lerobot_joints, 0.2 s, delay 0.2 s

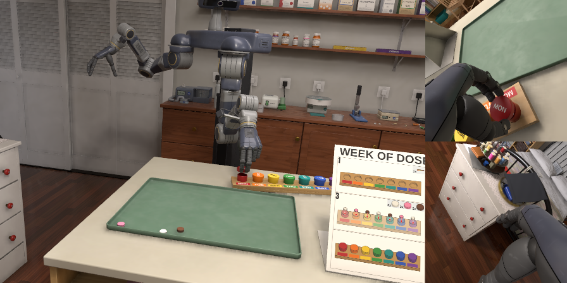R joints 80 78 -53 115 68 -100 36, 420 -370 1100, 0 0 -100, 97 -26 0, 96, tips 15 -12 123, 21 106 124, 4 106 125, -13 107 122, -28 104 102. L joints 44 -7 26 129 9 -86 -7, 213 480 871, 0 0 -100, -51 -86 0, 35, tips 14 -20 124, 24 -69 125, 6 -69 125, -10 -43 56, -22 -42 51. Torso joints 576. Base. Camera 1013 1368 1290, -57 -77 -27, -81 58 7
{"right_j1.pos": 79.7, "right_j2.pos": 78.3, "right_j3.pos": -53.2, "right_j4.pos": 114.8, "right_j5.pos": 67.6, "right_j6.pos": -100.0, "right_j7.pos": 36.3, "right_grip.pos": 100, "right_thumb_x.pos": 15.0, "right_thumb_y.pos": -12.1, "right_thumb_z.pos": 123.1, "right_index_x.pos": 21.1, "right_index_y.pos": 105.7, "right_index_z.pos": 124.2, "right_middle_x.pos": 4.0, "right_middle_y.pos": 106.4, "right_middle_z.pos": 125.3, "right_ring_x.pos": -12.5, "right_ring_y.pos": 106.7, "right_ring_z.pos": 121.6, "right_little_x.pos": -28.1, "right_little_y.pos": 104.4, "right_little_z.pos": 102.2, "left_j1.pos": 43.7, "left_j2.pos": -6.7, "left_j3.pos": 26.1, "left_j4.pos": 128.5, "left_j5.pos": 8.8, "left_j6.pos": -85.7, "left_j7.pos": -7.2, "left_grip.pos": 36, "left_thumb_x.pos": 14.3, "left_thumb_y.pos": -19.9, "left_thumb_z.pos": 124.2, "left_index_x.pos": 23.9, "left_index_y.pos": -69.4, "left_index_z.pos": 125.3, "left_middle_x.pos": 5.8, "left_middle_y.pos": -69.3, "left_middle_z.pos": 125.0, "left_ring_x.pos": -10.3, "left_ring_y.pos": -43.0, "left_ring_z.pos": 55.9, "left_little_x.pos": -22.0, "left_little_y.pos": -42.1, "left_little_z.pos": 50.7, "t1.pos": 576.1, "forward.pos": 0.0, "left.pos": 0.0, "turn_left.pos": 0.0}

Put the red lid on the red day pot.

{"right_j1.pos": 79.8, "right_j2.pos": 78.4, "right_j3.pos": -53.1, "right_j4.pos": 114.8, "right_j5.pos": 67.7, "right_j6.pos": -100.0, "right_j7.pos": 36.3, "right_grip.pos": 100, "right_thumb_x.pos": 14.9, "right_thumb_y.pos": -12.0, "right_thumb_z.pos": 123.1, "right_index_x.pos": 21.1, "right_index_y.pos": 105.6, "right_index_z.pos": 124.3, "right_middle_x.pos": 3.9, "right_middle_y.pos": 106.3, "right_middle_z.pos": 125.3, "right_ring_x.pos": -12.6, "right_ring_y.pos": 106.7, "right_ring_z.pos": 121.6, "right_little_x.pos": -28.2, "right_little_y.pos": 104.3, "right_little_z.pos": 102.2, "left_j1.pos": 50.3, "left_j2.pos": -19.9, "left_j3.pos": 19.5, "left_j4.pos": 130.4, "left_j5.pos": 12.5, "left_j6.pos": -65.0, "left_j7.pos": -7.2, "left_grip.pos": 21, "left_thumb_x.pos": 15.2, "left_thumb_y.pos": -34.8, "left_thumb_z.pos": 121.3, "left_index_x.pos": 22.9, "left_index_y.pos": -62.0, "left_index_z.pos": 123.2, "left_middle_x.pos": 6.5, "left_middle_y.pos": -63.0, "left_middle_z.pos": 123.0, "left_ring_x.pos": -10.6, "left_ring_y.pos": -42.6, "left_ring_z.pos": 55.7, "left_little_x.pos": -21.6, "left_little_y.pos": -42.1, "left_little_z.pos": 50.6, "t1.pos": 575.9, "forward.pos": 0.0, "left.pos": 0.0, "turn_left.pos": 0.0}
